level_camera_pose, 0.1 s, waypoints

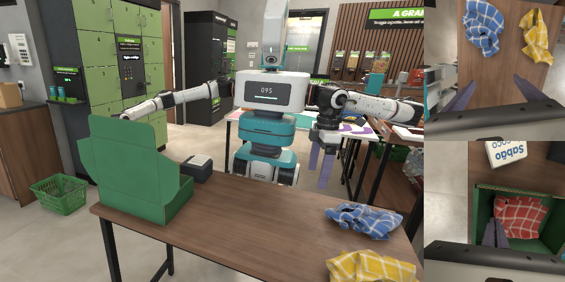R -324 512 815, 13 96 -23, 90 -22 -39, 4. L 358 376 667, 0 100 0, -15 0 -99, 110. Base. Camera 558, 1 36 93, 100 -2 0
R419628454513596477590478461004 L589594417500600500485500401110 B500500500

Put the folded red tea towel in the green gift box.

R419628454514596477589478461018 L589594417500600499484499401110
